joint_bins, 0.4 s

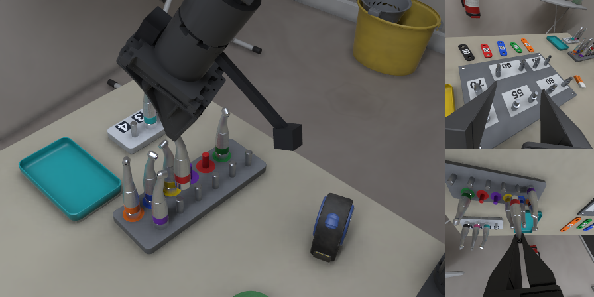R joints 25 1 101 48 93 6, 390 -150 148, 49 16 -86, -32 95 0, 8. L joints -61 -3 138 60 26 77, 300 376 134, 73 -53 -43, -58 -82 4, 75. Camera 79 142 528, 46 -56 -69, -75 -66 2

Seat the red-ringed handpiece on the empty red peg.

86 128 127 128 106 92 0 128 128 128 128 128 128 255
